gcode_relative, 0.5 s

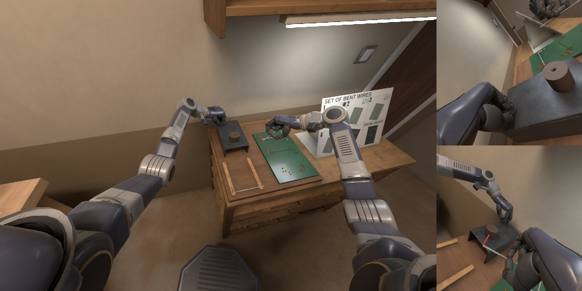R 590 -173 162, -4 40 -92, 66 70 27, 0, tips 18 39 106, 19 52 108, 6 45 63, -10 43 56, -22 42 51. L 717 54 99, 18 -24 -95, -55 78 -30, 0, tips 15 -49 121, 22 -54 127, 4 -50 124, -12 -51 122, -27 -53 109. Base. Camera 108 7 623, 65 7 -75, 10 -99 0

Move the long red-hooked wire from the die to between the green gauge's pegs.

T1 G91 G1 X20.0 Y-68.6 Z-69.8 A-14.7 B5.8 C-22.4 S0.4
